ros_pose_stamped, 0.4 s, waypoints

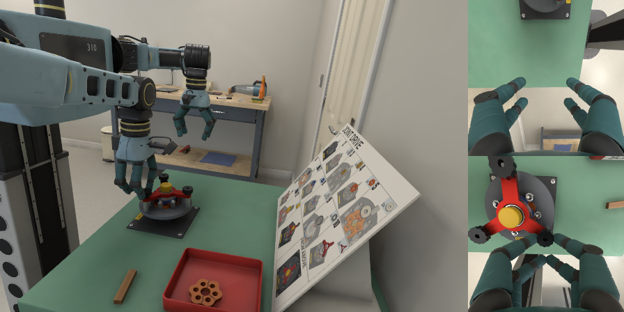R 322 -90 99, -1 -1 -100, 10 -99 0, 20, tips 18 -19 131, 19 18 131, -19 7 127, -19 -7 127. L 355 172 175, 0 0 -100, -100 -4 0, 60, tips 18 38 131, 19 -38 131, -19 -38 131, -19 38 131. Base. Camera 647 -584 403, -20 92 -34, 97 24 9
right_pose: {position: {x: 0.3221, y: -0.0896, z: 0.0988}, orientation: {x: 0.999, y: 0.052, z: -0.003, w: 0.002}}
right_gripper: {position: 0.0201}
right_thumb: {thumb_x: 0.0184, thumb_y: -0.0187, thumb_z: 0.1308}
right_index: {index_x: 0.0186, index_y: 0.0176, index_z: 0.1306}
right_middle: {middle_x: -0.0186, middle_y: 0.0070, middle_z: 0.1274}
right_ring: {ring_x: -0.0186, ring_y: -0.0066, ring_z: 0.1272}
left_pose: {position: {x: 0.3547, y: 0.1722, z: 0.1751}, orientation: {x: 0.721, y: -0.693, z: -0.001, w: 0.001}}
left_gripper: {position: 0.0597}
left_thumb: {thumb_x: 0.0185, thumb_y: 0.0380, thumb_z: 0.1310}
left_index: {index_x: 0.0186, index_y: -0.0378, index_z: 0.1308}
left_middle: {middle_x: -0.0186, middle_y: -0.0378, middle_z: 0.1312}
left_ring: {ring_x: -0.0186, ring_y: 0.0378, ring_z: 0.1309}
base: {forward: 0.0000, left: 0.0000, turn_left: 0.000}

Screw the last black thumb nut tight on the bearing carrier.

right_pose: {position: {x: 0.3292, y: -0.0744, z: 0.0985}, orientation: {x: 0.920, y: -0.392, z: -0.004, w: 0.000}}
right_gripper: {position: 0.0053}
right_thumb: {thumb_x: 0.0182, thumb_y: -0.0148, thumb_z: 0.1295}
right_index: {index_x: 0.0186, index_y: 0.0123, index_z: 0.1287}
right_middle: {middle_x: -0.0186, middle_y: 0.0063, middle_z: 0.1278}
right_ring: {ring_x: -0.0186, ring_y: -0.0059, ring_z: 0.1277}
left_pose: {position: {x: 0.3552, y: 0.1720, z: 0.1752}, orientation: {x: 0.721, y: -0.693, z: -0.002, w: 0.001}}
left_gripper: {position: 0.0600}
left_thumb: {thumb_x: 0.0184, thumb_y: 0.0377, thumb_z: 0.1310}
left_index: {index_x: 0.0186, index_y: -0.0382, index_z: 0.1309}
left_middle: {middle_x: -0.0186, middle_y: -0.0382, middle_z: 0.1312}
left_ring: {ring_x: -0.0186, ring_y: 0.0373, ring_z: 0.1312}
base: {forward: 0.0001, left: -0.0001, turn_left: 0.000}
